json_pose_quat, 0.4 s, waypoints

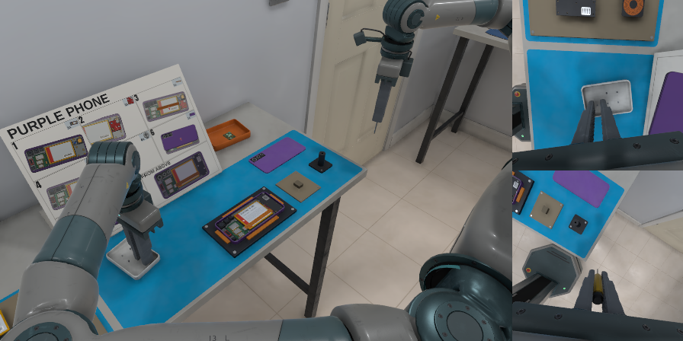R 460 -286 1000, 0 0 -100, 36 -93 0, 14. L 605 356 869, 0 0 -100, 99 17 0, 13. Base. Camera 83 537 1545, 53 -53 -66, -70 -71 0
{"right": {"position": [0.460, -0.286, 1.000], "rotation": [0.002, 0.983, 0.185, 0.000], "gripper": 0.014}, "left": {"position": [0.605, 0.356, 0.869], "rotation": [0.001, -0.645, -0.765, 0.002], "gripper": 0.013}, "base": [0.000, 0.000, 0.000]}

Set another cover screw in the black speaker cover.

{"right": {"rotation": [0.001, 0.983, 0.186, 0.000], "gripper": 0.000}, "left": {"position": [0.605, 0.356, 0.868], "gripper": 0.011}, "base": [0.000, 0.000, -0.001]}
